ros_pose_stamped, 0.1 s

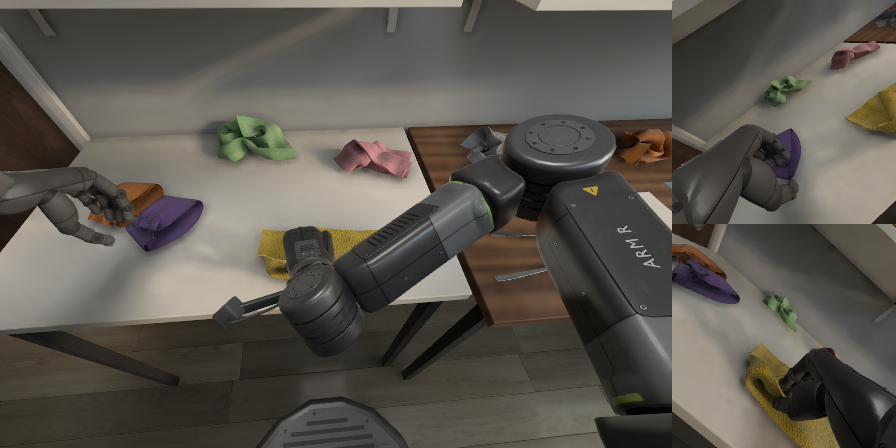R 416 32 29, 26 4 -96, 96 13 26, 0, tips 15 36 126, 21 52 126, 4 50 127, -13 47 122, -28 49 109. L 445 308 132, -3 -17 -99, -98 18 0, 30, tips 15 -24 124, 21 -69 125, 4 -69 125, -13 -70 122, -27 -72 109. Base. Head -5 42. Camera 161 -5 469, 61 -7 -79, -9 -100 2
right_pose: {position: {x: 0.4164, y: 0.0317, z: 0.0286}, orientation: {x: 0.652, y: 0.747, z: 0.102, w: 0.087}}
right_gripper: {position: 0.0001}
right_thumb: {thumb_x: 0.0150, thumb_y: 0.0358, thumb_z: 0.1258}
right_index: {index_x: 0.0211, index_y: 0.0522, index_z: 0.1262}
right_middle: {middle_x: 0.0035, middle_y: 0.0496, middle_z: 0.1271}
right_ring: {ring_x: -0.0129, ring_y: 0.0467, ring_z: 0.1219}
right_little: {little_x: -0.0280, little_y: 0.0490, little_z: 0.1090}
left_pose: {position: {x: 0.4447, y: 0.3078, z: 0.1319}, orientation: {x: 0.639, y: -0.764, z: 0.055, w: 0.067}}
left_gripper: {position: 0.0302}
left_thumb: {thumb_x: 0.0152, thumb_y: -0.0243, thumb_z: 0.1242}
left_index: {index_x: 0.0211, index_y: -0.0695, index_z: 0.1251}
left_middle: {middle_x: 0.0039, middle_y: -0.0695, middle_z: 0.1253}
left_ring: {ring_x: -0.0129, ring_y: -0.0703, ring_z: 0.1221}
left_little: {little_x: -0.0274, little_y: -0.0718, little_z: 0.1091}
base: {forward: 0.0000, left: 0.0000, turn_left: 0.000}
head: {pan: -0.087, tilt: 0.732}

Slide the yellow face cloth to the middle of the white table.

right_pose: {position: {x: 0.4165, y: 0.0317, z: 0.0285}, orientation: {x: 0.652, y: 0.747, z: 0.102, w: 0.087}}
right_gripper: {position: 0.0000}
right_thumb: {thumb_x: 0.0180, thumb_y: 0.0668, thumb_z: 0.1118}
right_index: {index_x: 0.0191, index_y: 0.0342, index_z: 0.1182}
right_middle: {middle_x: 0.0045, middle_y: 0.0396, middle_z: 0.1212}
right_ring: {ring_x: -0.0128, ring_y: 0.0466, ring_z: 0.1219}
right_little: {little_x: -0.0277, little_y: 0.0485, little_z: 0.1089}
left_gripper: {position: 0.0304}
left_thumb: {thumb_x: 0.0149, thumb_y: -0.0236, thumb_z: 0.1243}
left_index: {index_x: 0.0211, index_y: -0.0694, index_z: 0.1251}
left_middle: {middle_x: 0.0039, middle_y: -0.0693, middle_z: 0.1253}
left_ring: {ring_x: -0.0129, ring_y: -0.0704, ring_z: 0.1221}
left_little: {little_x: -0.0271, little_y: -0.0717, little_z: 0.1089}
base: {forward: 0.0000, left: 0.0002, turn_left: 0.000}
